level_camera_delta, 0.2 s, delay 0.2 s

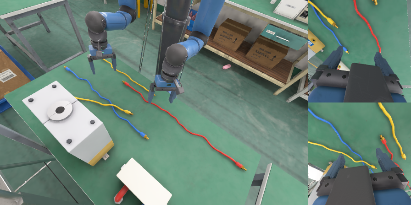R -212 531 534, -3 99 -16, 92 9 39, 94. L 75 532 363, -14 97 -21, 97 17 18, 94. Base. Camera 663, 7 84 54, 100 -8 0

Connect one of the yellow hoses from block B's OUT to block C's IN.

R500500500 L500500500 B536482549
